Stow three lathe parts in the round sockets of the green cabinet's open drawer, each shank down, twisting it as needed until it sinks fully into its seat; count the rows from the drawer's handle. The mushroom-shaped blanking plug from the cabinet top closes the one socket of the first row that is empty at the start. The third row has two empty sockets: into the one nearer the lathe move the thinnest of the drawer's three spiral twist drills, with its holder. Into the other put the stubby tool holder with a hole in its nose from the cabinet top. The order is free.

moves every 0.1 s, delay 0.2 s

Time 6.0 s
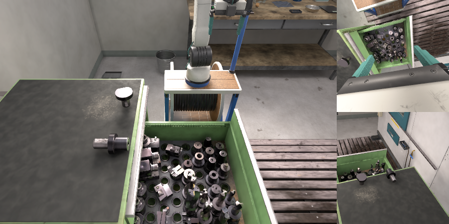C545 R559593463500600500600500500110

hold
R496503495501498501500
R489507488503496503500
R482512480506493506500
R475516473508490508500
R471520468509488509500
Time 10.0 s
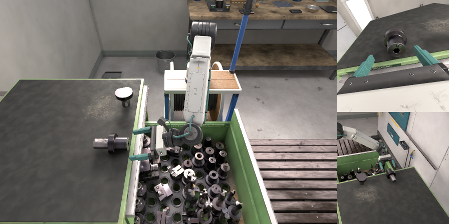C545 R462660367403526499499500600108

R478504504
R479503502
R485502501
R494501500
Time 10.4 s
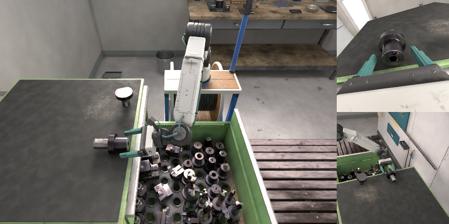C545 R452662369403526500500500600095

hold
hold
R500499500500500500460
R500499500500500499460
R500500500500500500460
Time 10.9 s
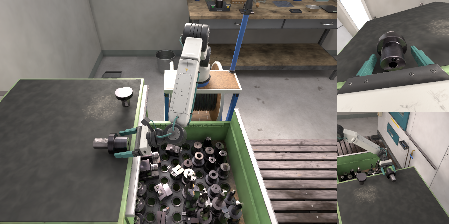C545 R449663369403526500500500600095

hold
R500500500500500500500
hold
hold
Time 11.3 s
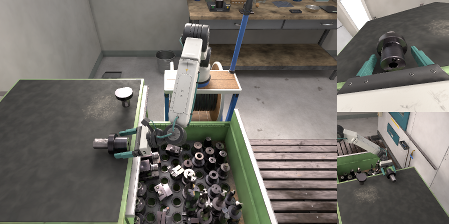C545 R449663369403526500500500600095

R500500500500500500460
R500500500500500500460
R500500500500500500460
R500500500500500500490
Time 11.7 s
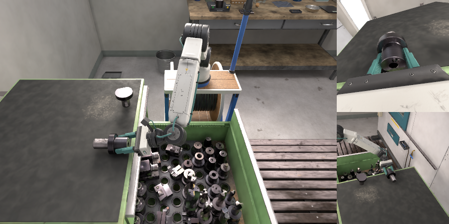C545 R449663369403526500500500600055

R500500500500500500490
R500500501500500499490
R500499501500500496500
R499498500500500492500
R498496500499500488500
R497495501499501487500
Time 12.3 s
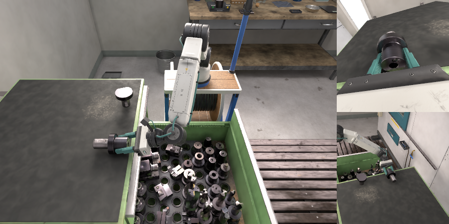C545 R449663369404530500500500600055

R497492501499501487500
R496489501499500487500
R496486501499500488500
R495485500500500488500
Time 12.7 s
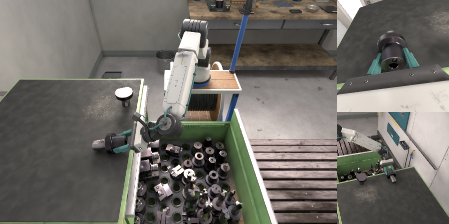C545 R448661369413550500500500600055

R494484500500500488500
R493484501498500488500
R492485501497500488500
R492485502497500488500
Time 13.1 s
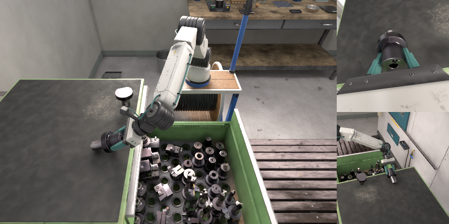C545 R446657369426567500500499600055

R493481502496500488500
R493482503494500489500
R493483504493499490500
R492485504493499490500
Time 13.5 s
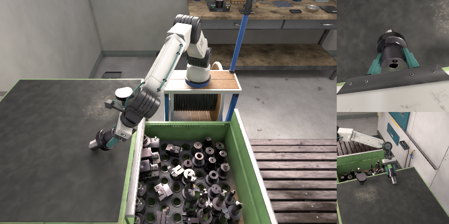C545 R443653369442581497500504600055

R492486505493499490500
R492487505493499490500
R491488506493498490500
R491489506493498490500
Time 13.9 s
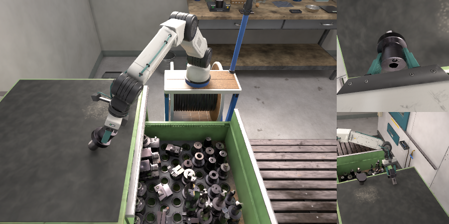C545 R439650371458590487500514599055

R491490507493498490500
R491491507493498490500
R490491507493497490500
R490491507493497490500
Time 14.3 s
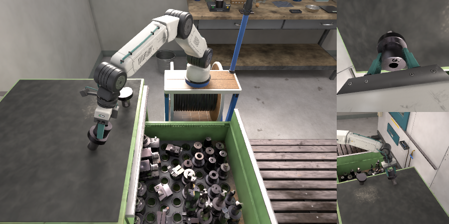C545 R435648373476594476500524597055

R490491507493497490500
R489491507494496490500
R489491506494496490500
R489490505495496489500
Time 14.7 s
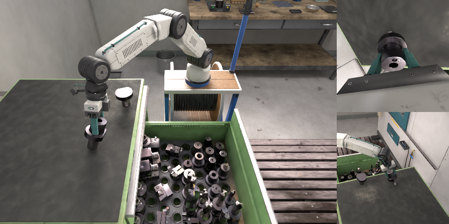C545 R431647376494594466500534594055

R489489504496495489500
R490487504497495490500
R496481503497497493500
R501477502497499496500
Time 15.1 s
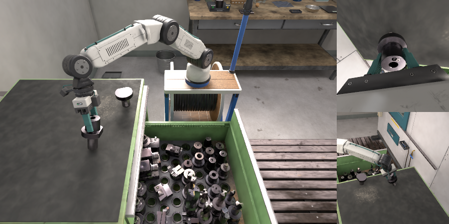C545 R426646378514591462500538592055

R503480501
hold
hold
hold
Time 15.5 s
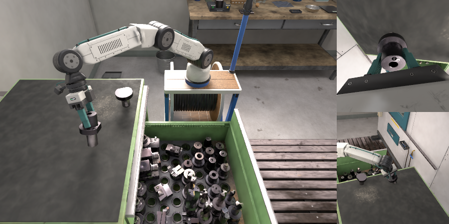C545 R426641378520590461501539592055

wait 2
R500491502498500500500
hold
R500491502
hold
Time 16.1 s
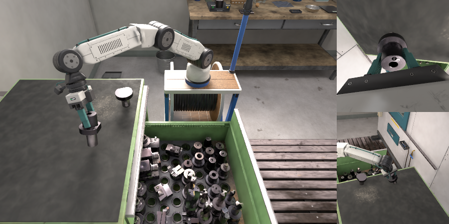C545 R426641378520590461501540592055

hold
R502493501
R508493503
R516492504
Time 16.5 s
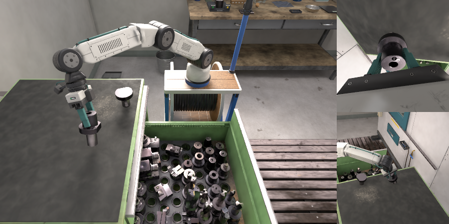C545 R427641378520590461501540592055

R524491506
R530492507499499500500
R535492508500499500500
R539493508
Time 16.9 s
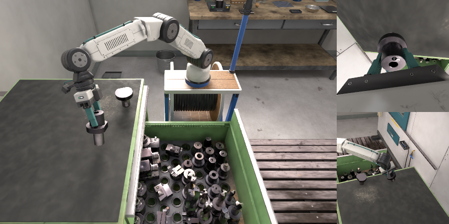C545 R436641380520590461500540592055

R541492509500500500500
R540491510
R540491509500500499500
R541492508
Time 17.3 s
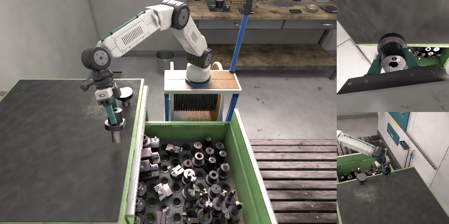C545 R454641383519591463500538592055

R541493508500500500500
R541493509500500500500
R540494509500500500500
R539497509501500500500
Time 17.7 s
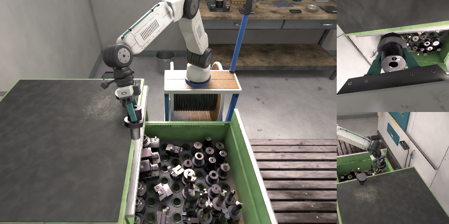C545 R472641387520591464500536593055

R539502509
R538506509501499499500
R536509508502500499500
R533513508502500500500
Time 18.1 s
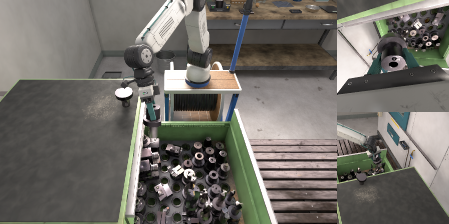C545 R490645390520592467500534594055

R530516508502500500500
R528518508503500499500
R526521508503500499500
R523524508503500500500
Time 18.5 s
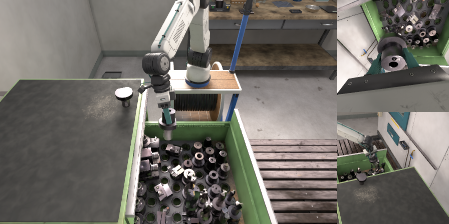C545 R503655393520594472501529596055

R522524507504500500500
R522524507504499499500
R521525507503500499500
R521525507503500500500
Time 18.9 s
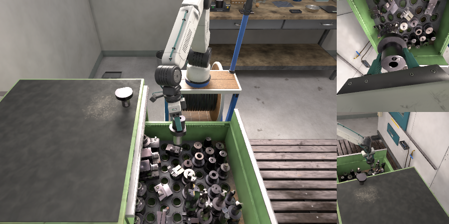C545 R514669396521595478500522598055

R521525507504500500500
R521525507504500499500
R521525507503500499500
R522525507504500500500
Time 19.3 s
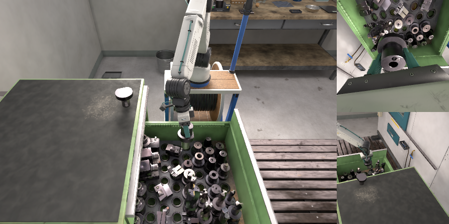C545 R523683399521596484501516599055

R521524507504500500500
R521525507504500499500
R520525507504500499500
R520526506504500500500
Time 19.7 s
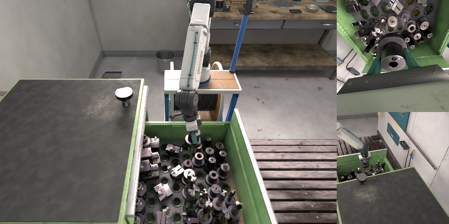C545 R533697402522597490501510600055

R519526506503500500500
R517527505503499499500
R514527505503499499500
R512527504502500500500
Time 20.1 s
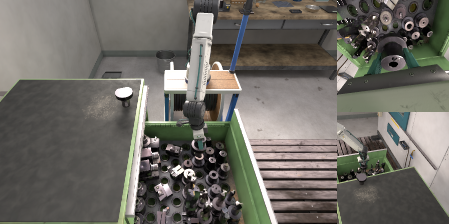C545 R542712404522597496500504600055

R510525504502500500500
R508525503502500500500
R506525502
R504525502501500500500
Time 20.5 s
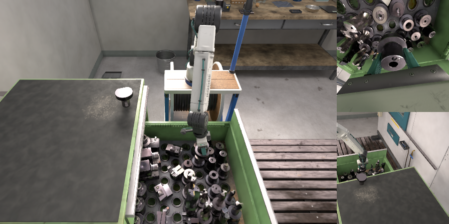C545 R547727405522598499500501600055

R503523502
R502519501
R501513501
R500508501
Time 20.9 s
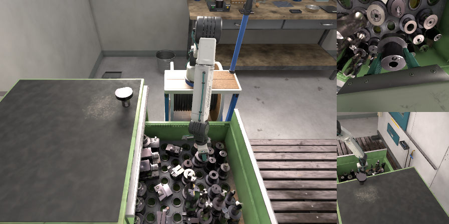C545 R548741406522598500500500600055

R499501501
hold
hold
hold
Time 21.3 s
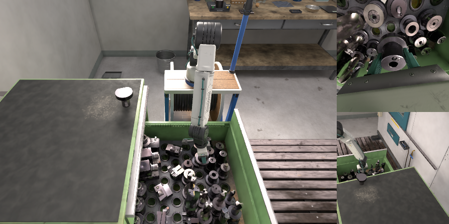C545 R548745406522598500500500600055

hold
R500493500501500500500
R500497500
R500503501
R500510502
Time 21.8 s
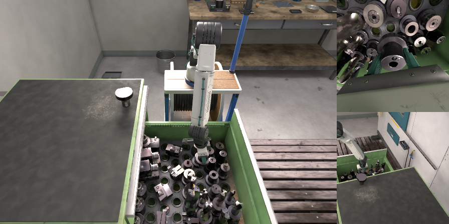C545 R549745406522598501500499600055

R500515501
R500518500
R500520501
R500519501
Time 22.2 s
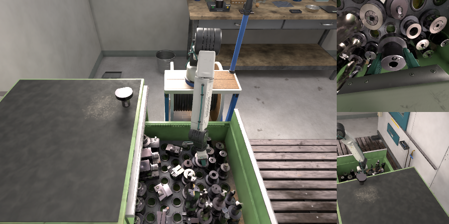C545 R549754406522598500500499600055

R499517500
R499513500
R499510501
R499506501500502499500
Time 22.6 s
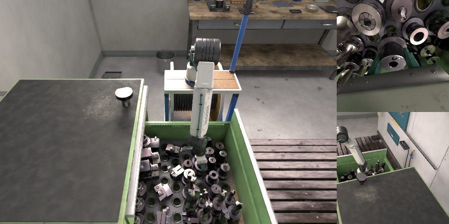C545 R549765406522598501500499600055

R499504501500505499500
R499502501500506500500
R499500500500507500500
R499497500500505500500
